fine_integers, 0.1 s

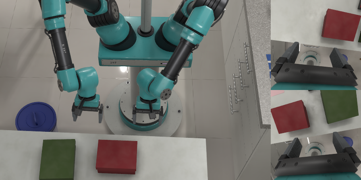R 585 -236 983, 42 -2 -91, -6 -100 -1, 94. L 591 10 983, 42 -2 -91, -4 -100 0, 94. Camera 1399 -20 2466, -54 -1 -84, -2 100 0
58530,-23629,98312,30586,-913,6801,9397,59104,987,98264,30560,-673,6716,9400

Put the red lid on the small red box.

done
